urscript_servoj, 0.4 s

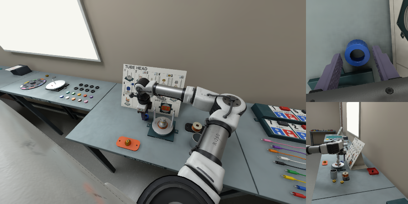R joints 17 98 -91 112 -83 87 -9, 598 288 35, 0 0 -100, 97 24 0, 51. Torso joints 598. Base. Camera 243 39 545, 65 35 -68, 47 -88 0
servoj([0.3005, 1.7101, -1.5847, 1.9551, -1.4478, 1.5100, -0.1654])
rq_move(137)
set_torso([0.598])
set_base([0.000, 0.000, 0.0000])

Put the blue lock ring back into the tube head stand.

servoj([0.2995, 1.7009, -1.6003, 1.9574, -1.4627, 1.4986, -0.1633])
rq_move(230)
